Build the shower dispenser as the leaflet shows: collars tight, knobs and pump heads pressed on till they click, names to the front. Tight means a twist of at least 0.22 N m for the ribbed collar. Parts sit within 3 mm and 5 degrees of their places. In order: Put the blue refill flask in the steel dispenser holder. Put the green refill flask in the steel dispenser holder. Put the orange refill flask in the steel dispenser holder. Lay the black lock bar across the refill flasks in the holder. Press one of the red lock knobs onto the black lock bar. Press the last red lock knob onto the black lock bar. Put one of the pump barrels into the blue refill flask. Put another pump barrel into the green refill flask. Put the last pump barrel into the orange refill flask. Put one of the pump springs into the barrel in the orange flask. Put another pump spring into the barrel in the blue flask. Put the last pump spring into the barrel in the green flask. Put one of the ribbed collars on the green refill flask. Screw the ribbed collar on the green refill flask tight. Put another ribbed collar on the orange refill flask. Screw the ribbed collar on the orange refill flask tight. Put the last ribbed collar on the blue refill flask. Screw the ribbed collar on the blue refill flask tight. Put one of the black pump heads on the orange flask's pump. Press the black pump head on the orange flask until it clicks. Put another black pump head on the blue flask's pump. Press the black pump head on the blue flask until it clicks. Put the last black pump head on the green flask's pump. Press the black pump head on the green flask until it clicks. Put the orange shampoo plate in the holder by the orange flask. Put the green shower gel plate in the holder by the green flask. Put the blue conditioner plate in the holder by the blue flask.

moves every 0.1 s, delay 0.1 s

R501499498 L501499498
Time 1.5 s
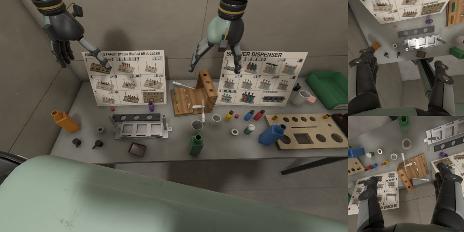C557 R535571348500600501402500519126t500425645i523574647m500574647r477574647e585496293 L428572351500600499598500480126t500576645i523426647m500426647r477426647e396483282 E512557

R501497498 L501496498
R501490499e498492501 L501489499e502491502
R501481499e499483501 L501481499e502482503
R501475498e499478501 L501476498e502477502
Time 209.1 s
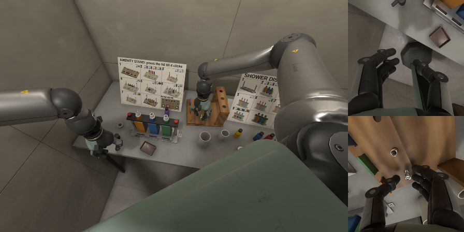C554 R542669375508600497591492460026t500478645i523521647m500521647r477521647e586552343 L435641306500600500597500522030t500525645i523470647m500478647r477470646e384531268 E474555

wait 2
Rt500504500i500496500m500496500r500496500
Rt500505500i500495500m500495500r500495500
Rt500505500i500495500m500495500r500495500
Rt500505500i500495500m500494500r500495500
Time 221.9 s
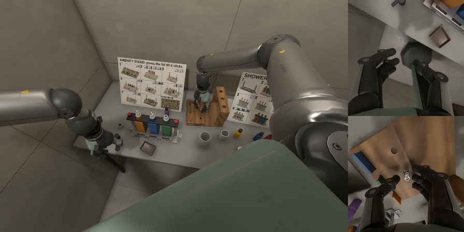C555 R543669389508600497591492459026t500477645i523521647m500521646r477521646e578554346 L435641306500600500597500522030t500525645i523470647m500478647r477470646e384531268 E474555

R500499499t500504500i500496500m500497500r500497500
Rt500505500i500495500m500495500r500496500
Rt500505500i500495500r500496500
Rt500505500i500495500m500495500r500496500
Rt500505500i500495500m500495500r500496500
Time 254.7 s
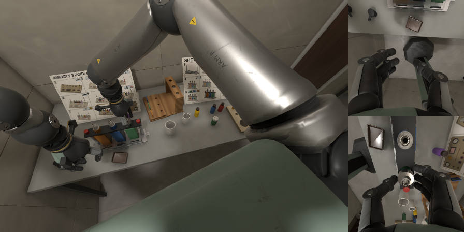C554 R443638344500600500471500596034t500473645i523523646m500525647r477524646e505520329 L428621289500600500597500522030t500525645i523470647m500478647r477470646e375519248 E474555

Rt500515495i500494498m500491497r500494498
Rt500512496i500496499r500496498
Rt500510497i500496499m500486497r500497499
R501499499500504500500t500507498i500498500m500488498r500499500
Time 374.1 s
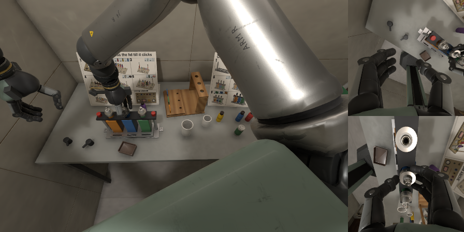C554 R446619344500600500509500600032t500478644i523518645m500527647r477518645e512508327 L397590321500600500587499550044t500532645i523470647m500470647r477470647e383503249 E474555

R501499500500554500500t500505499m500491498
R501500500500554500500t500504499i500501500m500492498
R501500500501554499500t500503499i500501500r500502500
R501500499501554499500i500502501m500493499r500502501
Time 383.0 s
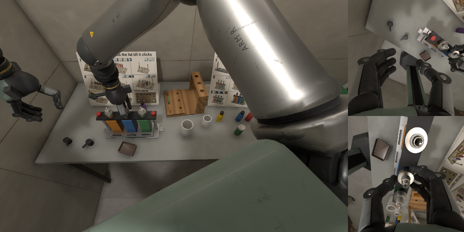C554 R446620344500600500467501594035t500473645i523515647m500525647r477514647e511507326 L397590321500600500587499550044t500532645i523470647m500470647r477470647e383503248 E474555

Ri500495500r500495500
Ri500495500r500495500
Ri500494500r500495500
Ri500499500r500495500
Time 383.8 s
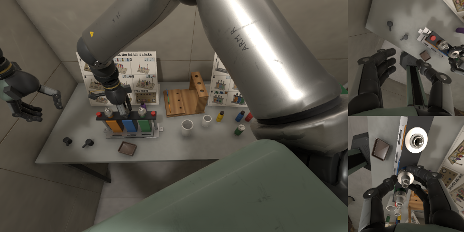C554 R446620344500600500467501594032t500475645i523510647m500524647r477507646e511507326 L397590321500600500587499549044t500532645i523470647m500470647r477470647e383503248 E474555

Ri500490496m500490497
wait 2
R501499499500511500500
R501500499501532500500
R501500499501546500500
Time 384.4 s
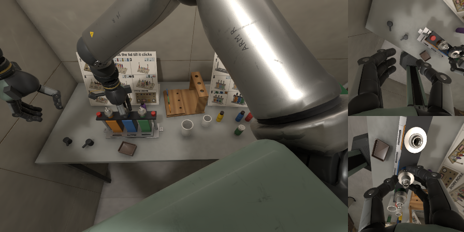C554 R446620344500600500479500598031t500475645i523509647m500524646r477506646e511508327 L397590321500600500587499550044t500532645i523470647m500470647r477470647e383503249 E474555

R501499500500550500500
R501500500500550500500t500519493i500490496m500489497r500493497
R501500499501551500500t500521492i500488495m500488496r500492496
R501500499501551500500t500523491i500487495m500486496r500491496
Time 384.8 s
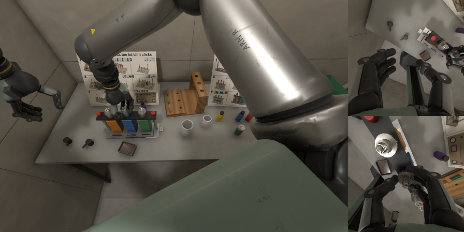C554 R446620344500600500552500586031t500475645i523509647m500524646r477506646e514514332 L397590321500600500587499550044t500532645i523470647m500470647r477470647e383503248 E474555

R501500500500551500500
R501499500500550500500
R501500500501550500500
R501500500501551500500
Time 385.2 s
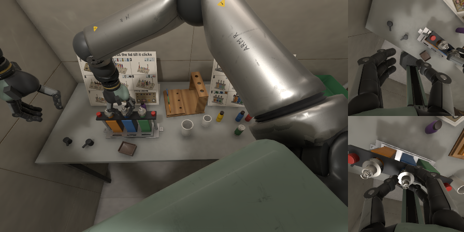C554 R446620344500600500597500526030t500476645i523508647m500524646r477506645e516520336 L397590321500600500587499549044t500532645i523470647m500470647r477470647e383503248 E474555

R501499500500551500500
R501500499500551500500e499511503
R501500499500551500500e498503500
R501499500500551500500
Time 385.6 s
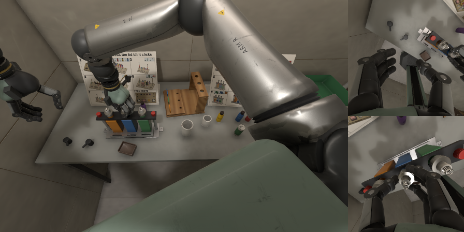C554 R446620344500600500587500451030t500476645i523508647m500524646r477506645e516524337 L397590321500600500587499550044t500532645i523470647m500470647r477470647e383503248 E474555

R502499500500551500500e498502500
R502499500501551500500
R502499500501551500500e498500499
R502499500500552500500e498499499
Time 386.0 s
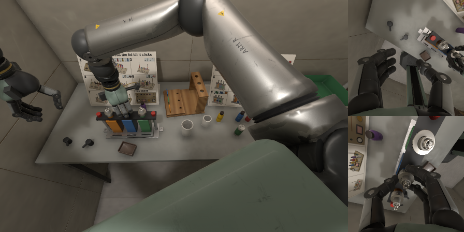C554 R446620344500600500528500404030t500476645i523508647m500524646r477506645e517525338 L397590321500600500587499549044t500532645i523470647m500470647r477470647e383503248 E474555

R502499499500550500500e498500499
R502499499501551500500e499502500
R502499499501551500500e499502500
R502499500500540500500
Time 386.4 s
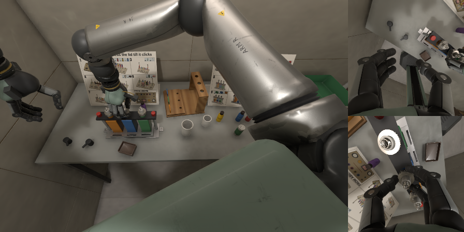C554 R446620344500600500454500411030t500476645i523508647m500524646r477506645e517525338 L397590321501600500587499549044t500532645i523470647m500470647r477470647e383503248 E474555

R502499500500519500500
Rt500520493i500489495m500487496r500493498
Rt500515495i500491496m500489497r500495499
hold
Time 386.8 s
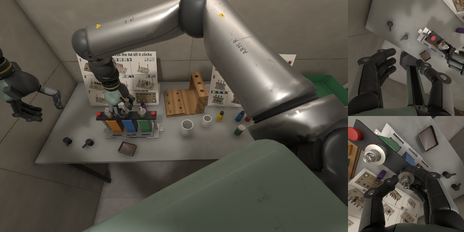C554 R446620344500600500432500427031t500476645i523508647m500524646r477506646e517526338 L397590321500600500587499550044t500532645i523470647m500470647r477470647e383503248 E474555

R502499499500512500500r500495498e496496497
R502499499500534500500e497497498
R502499499501550500500e498499499
R502499499501555500500t500517494e497501499
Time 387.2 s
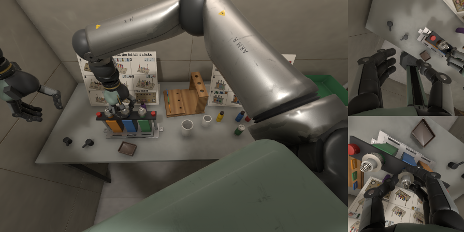C554 R446621344500600500407500462031t500475645i523508647m500524646r477506646e517525338 L397590321500600500587499549044t500532645i523470647m500470647r477470647e383503248 E474555

R501499499500544500500t500519493i500489495m500488496r500493497e497498498
R501499499500520500500t500522492i500488495m500486496r500492497
R502499499500505500500t500520492i500489495m500487496r500493497
Rt500516495i500491496m500489497r500495498
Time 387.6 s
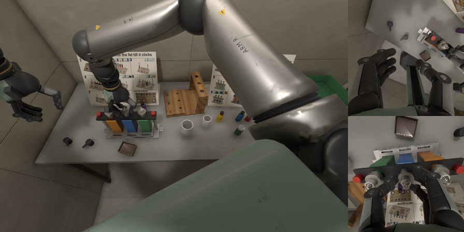C554 R446621344500600500400500501030t500476645i523508647m500524646r477506646e517524338 L397590321500600500587499550044t500532645i523470647m500470647r477470647e383503248 E474555

hold
hold
R501499499500523500500
R501499498500547500500e497505500
R501499499500555500500
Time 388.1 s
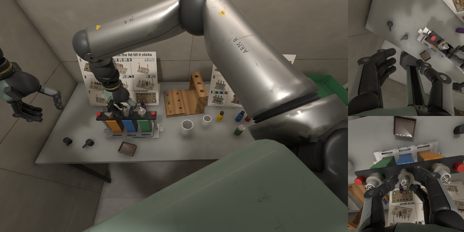C554 R446621344500600500403500525031t500475645i523508647m500524646r477506646e517525338 L397590321500600500587499550044t500532645i523470647m500470647r477470647e383503248 E474555

R501498499501552500500t500519493i500490495m500488496r500494497e499508502
R502499499500533500500t500521492i500489495m500487496r500493497
R502499499500511500500t500523490i500488494m500486495r500492496
Rt500520492i500489495m500487496r500493497
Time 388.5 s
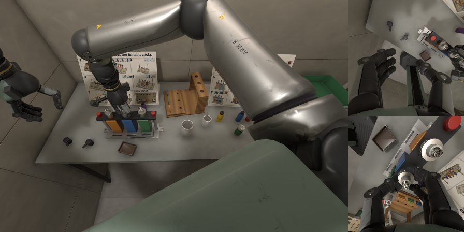C554 R446621344500600500434500575030t500475645i523508647m500523646r477506646e517527339 L397590321500600500587499550044t500532645i523470647m500470647r477470647e383503248 E474555

Rt500516494i500492496m500489497r500496498
Rt500512497i500494498m500492498r500497499
Rt500504499i500498499m500497499r500499499
Rt500500499i500499500m500500499r500499500
Rt500500499i500500499m500501500r500501500
Rt500500499
Ri500501500m500501500r500501500
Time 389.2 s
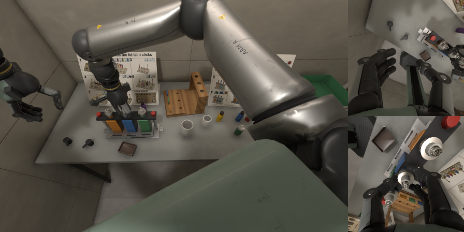C554 R446621344500600500434500575035t500473644i523510647m500525646r477507646e517527339 L397590321500600500587499550044t500532645i523470647m500470647r477470647e383503248 E474555

Rt500498500i500503500m500503500r500503500
Rt500493500i500509500m500507500r500510500
Rt500490500i500512499m500509500r500513499
Rt500493500i500516499r500520499
Rt500497500i500517499r500520499
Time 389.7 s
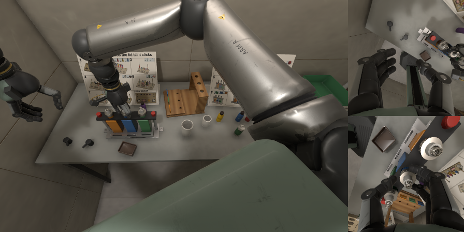C554 R446621344500600500434500575048t500467644i523519646m500533646r477517646e517527339 L397590321500600500587499550044t500532645i523470647m500470647r477470647e383503248 E474555

Rt500501500i500509500m500501500r500511501
Ri500503500m500499500r500503501
Rt500503500i500499501m500498500
Rm500497501
Rm500497500
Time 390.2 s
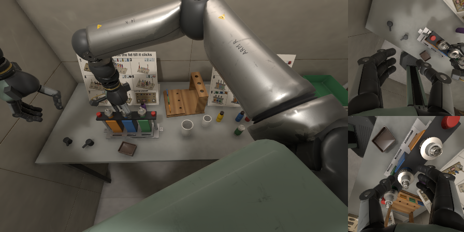C554 R446621344500600500434500575047t500468644i523530647m500532647r477530646e517527339 L397590321500600500587499550044t500532645i523470647m500470647r477470647e383503248 E474555

Rm500497500
Rm500497500
Rm500498500
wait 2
R501498499500496500500
R501496500500477500500
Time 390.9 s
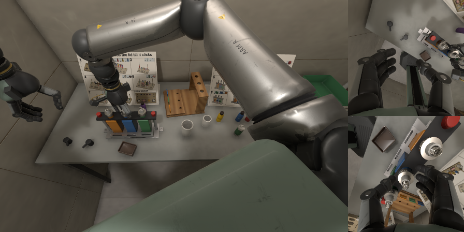C554 R446620344500600500432500573044t500468644i523530647m500530647r477530646e517527339 L397590321500600500587499550044t500532645i523470647m500470647r477470647e383503248 E474555

R502495500500457500500
R502496500500447500500e497484493
R502498500499445500500e496484492
R502499499499445500500
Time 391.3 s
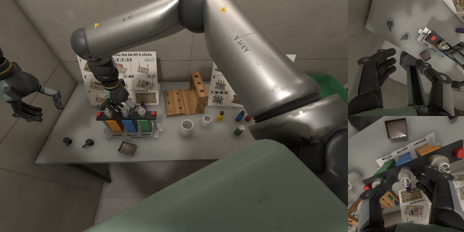C554 R446619344500600500400500509044t500468644i523530647m500530647r477530646e516521336 L397590321500600500587499550044t500532645i523470647m500470647r477470647e383503248 E474555

R501500499500445501500
R501499500500445501500e495487492
R502499500500444500500
R501499500500444500500
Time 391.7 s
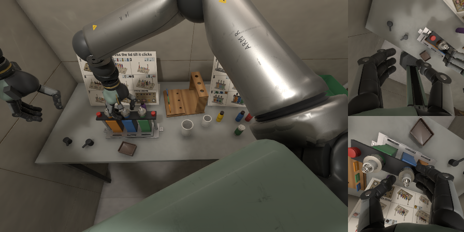C554 R446619344500600500420500440044t500468644i523530647m500530647r477530646e515516334 L397590321500600500587499549044t500532645i523470647m500470647r477470647e383503248 E474555

R501499500499445500500
R501499500499445500500
R501499500500446501500e497497497
R501499500500446501500e499501500
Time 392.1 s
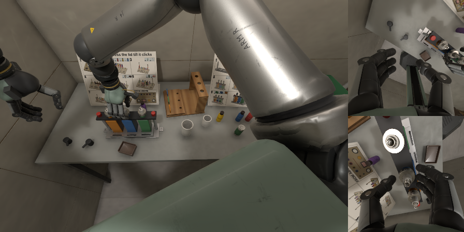C554 R446619345500600500500500400044t500468644i523530647m500530647r477530646e513511330 L397590321501600500587499549044t500532645i523470647m500470647r477470647e383503249 E474555

R502499499499445500500e498502500
R501499499500445500500e498503500
R500499499500444501500e499503501
R501499499500445501500e498502500
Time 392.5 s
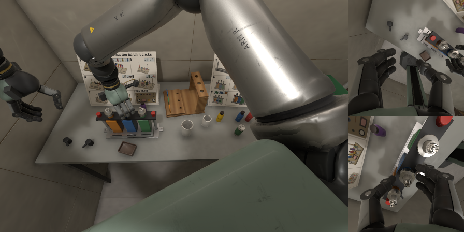C554 R446619344500600500575500434044t500468644i523530647m500530647r477530646e513511330 L397590321500600500587499549044t500532645i523470647m500470647r477470647e383503248 E474555

R501499499500445500500e498501499
R502502498500444500500e497504501
R501504498499448500500e498505501
R501503499499468500500e498504501
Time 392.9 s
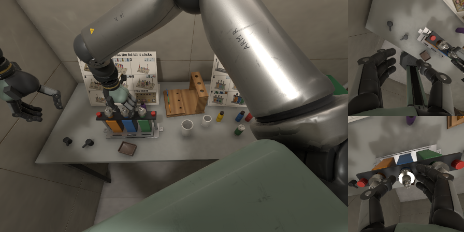C554 R446620344500600500600500509044t500468644i523530647m500530647r477530646e513512330 L397590321500600500587499550044t500532645i523470647m500470647r477470647e383503249 E474555

R501500500500489500500
hold
R502499499
Ri500498500m500498500r500499500
Rt500504500i500495500m500495500r500496500
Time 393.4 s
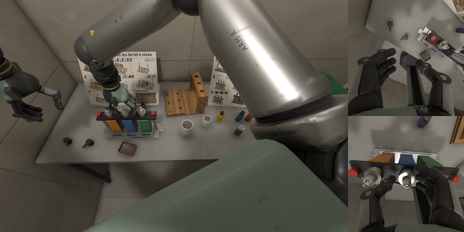C554 R446620344500600500598500519044t500468644i523529647m500529647r477530646e512512330 L397590321500600500587499549044t500532645i523470647m500470647r477470647e383503249 E474555

Ri500495500m500495500
Rt500504500i500495500m500495500r500496500
Rt500504500i500495500m500495500r500496500
Rt500504500i500495500m500495500r500496500
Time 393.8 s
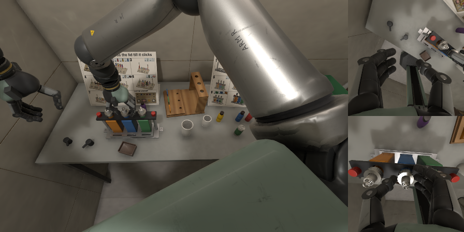C554 R446620344500600500598500518034t500472645i523523647m500524647r477525646e512512330 L397590321500600500587499550044t500532645i523470647m500470647r477470647e383503248 E474555

Rt500499500i500495500m500499500r500496500
Ri500495500r500496501
Ri500495500m500500499r500496500
Ri500495500r500495500
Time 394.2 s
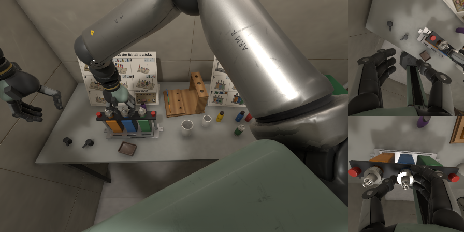C554 R446620344500600500598500518035t500471645i523518647m500524647r477521647e512512330 L397590321500600500587499550044t500532645i523470647m500470647r477470647e383503248 E474555

Ri500495500r500495500
Ri500495500r500495500
Ri500495500r500495500
Ri500495500r500495500
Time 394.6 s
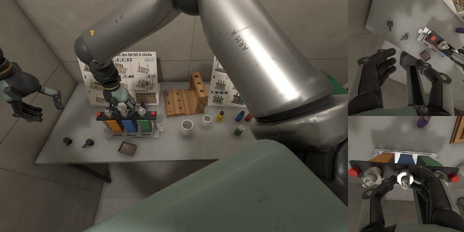C554 R446620344500600500598500518035t500471645i523512647m500524646r477515647e512512330 L397590321500600500587499550044t500532645i523470647m500470647r477470647e383503248 E474555

Ri500495500r500495500
Ri500495500r500495500
Ri500495500r500495500
Rr500495500
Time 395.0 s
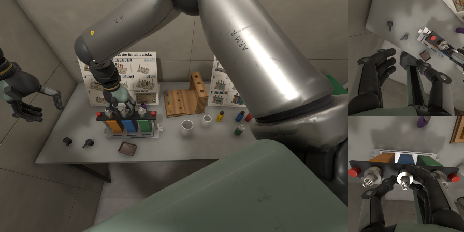C554 R446620344500600500598500518035t500471645i523507647m500524646r477510647e512512330 L397590321500600500587499550044t500532645i523470647m500470647r477470647e383503248 E474555

Ri500499499m500501500r500494499
Rt500508499i500495498m500497500r500496498
Rt500517495i500491496m500492498r500493496
Rt500518495i500491496m500491498r500492496
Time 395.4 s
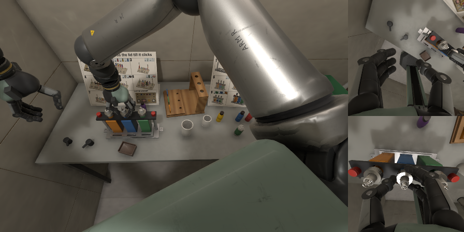C554 R446621344500600500598500518032t500473644i523504646m500522646r477508647e512512330 L397590321500600500587499550044t500532645i523470647m500470647r477470647e383503248 E474555

Rt500515495m500493498
Rt500515496i500496499m500491498r500490496
Ri500499500m500490497r500489495
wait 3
R501499499500504501500
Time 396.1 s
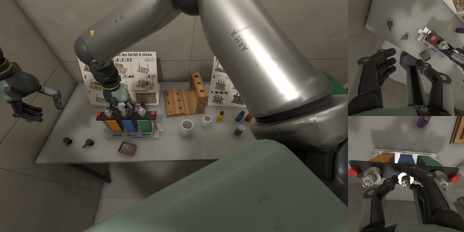C554 R446621344500600500598500518031t500475644i523500645m500523646r477508647e512512330 L397590321500600500587499549044t500532645i523470647m500470647r477470647e383503248 E474555

R501499500500523501500
R502499500500543500500
R502499500500552500500
R502499500500553500500i500500501m500489497
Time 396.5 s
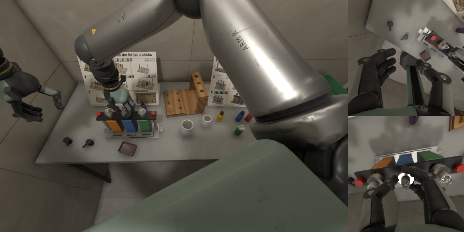C554 R446621344500600500597500475031t500475645i523499644m500523646r477508647e515516334 L397590321500600500587499550044t500532645i523470647m500470647r477470647e383503248 E474555

R502499500501554500500t500517494i500501501m500488497r500486494
R502499500501552500500t500519493m500487496r500483493
R501500500500533500500t500522492m500486496r500479491
R501499500i500502501m500484495r500483492
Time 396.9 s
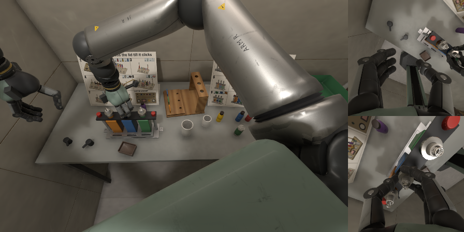C554 R446620344499600500555500416030t500475644i523496644m500523647r477509647e516522337 L397590321500600500587499550044t500532645i523470647m500470647r477470647e383503248 E474555

Ri500504502r500482491
Rt500520492
Rt500515494i500503501m500488496r500486493
Rt500505498i500501500m500496499r500495498
Rt500499500m500501500r500500501
Rr500500501
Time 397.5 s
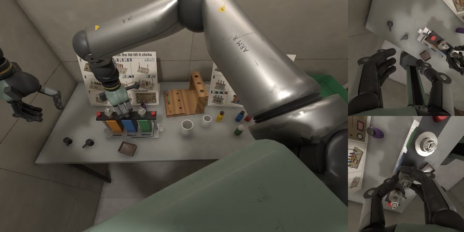C554 R446620345500600500552500415032t500475644i523496643m500524647r477511647e516522337 L397590321500600500587499550044t500532645i523470647m500470647r477470647e383503249 E474555

Rt500499500r500500499
R502500499i500503501m500501500r500500499
R502500499500501500500t500497500i500505501m500503500r500502499
Rt500493500i500511501m500507500r500507499
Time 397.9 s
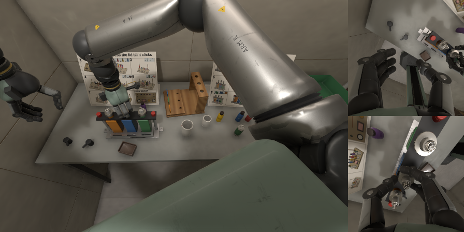C554 R446620345500600500551500414036t500473644i523497643m500527647r477514648e516522337 L397590321500600500587499550044t500532645i523470647m500470647r477470647e383503249 E474555

Rt500490500i500520502m500511499r500514498
Ri500528502r500518497
Ri500533502m500504500r500517498
Rt500499500i500521501m500499500r500508500
